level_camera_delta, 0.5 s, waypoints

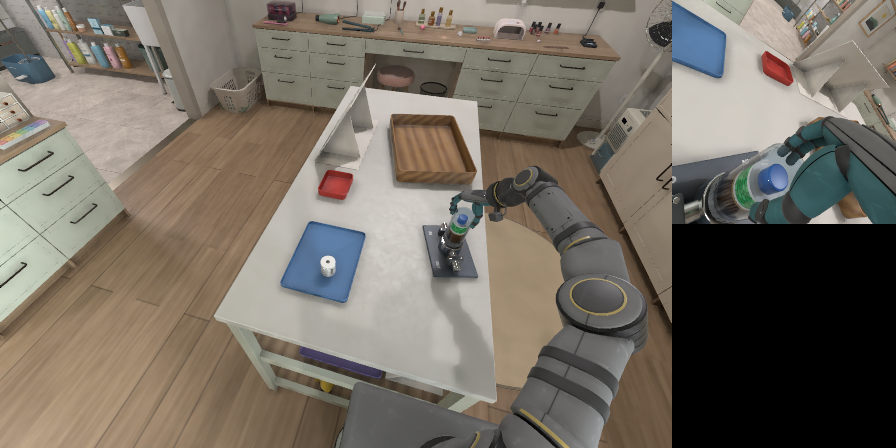R 353 598 563, 0 100 0, -55 0 83, 52, tips 13 6 104, 18 70 105, 3 70 105. Base. Head 16 48. Camera 1554, 0 74 67, 100 0 0

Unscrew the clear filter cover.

R500500500500499500508t500496500i500504500m500505500 B500500500
